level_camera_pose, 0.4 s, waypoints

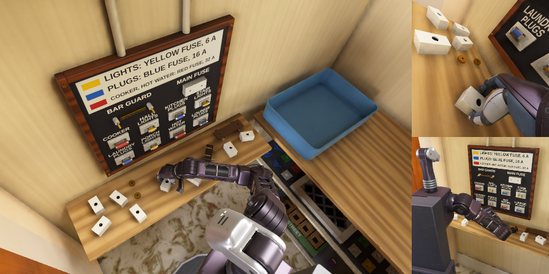R -78 1077 475, 0 100 0, -94 0 35, 33, tips 12 15 105, 20 61 106, 5 61 105, -9 34 55, -18 33 50. Base. Camera 1906, 7 83 55, 100 -8 0
R480769369500600500406500535033t500500500i500500500m500500500r500500500l500500500 B500500500

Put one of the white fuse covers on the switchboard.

R480769368500600501406500535015t503528491i499485496m500488495r500500498l501500498
